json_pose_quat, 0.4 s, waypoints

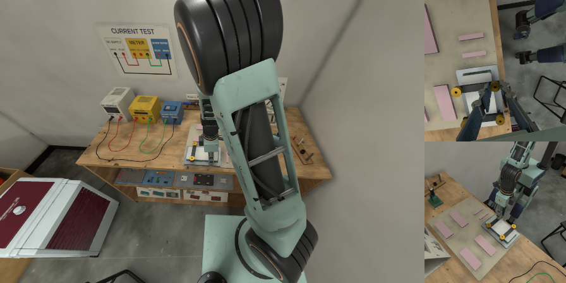R 385 162 71, 0 0 -100, -99 -10 0, 24. Base. Camera -4 138 692, 63 3 -78, 4 -100 0
{"arm": {"position": [0.385, 0.162, 0.071], "rotation": [0.001, -0.743, 0.670, 0.001], "gripper": 0.024}, "base": [0.000, 0.000, 0.000]}

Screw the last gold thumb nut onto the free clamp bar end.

{"arm": {"position": [0.385, 0.163, 0.072], "rotation": [0.001, -0.737, 0.676, 0.000], "gripper": 0.034}}
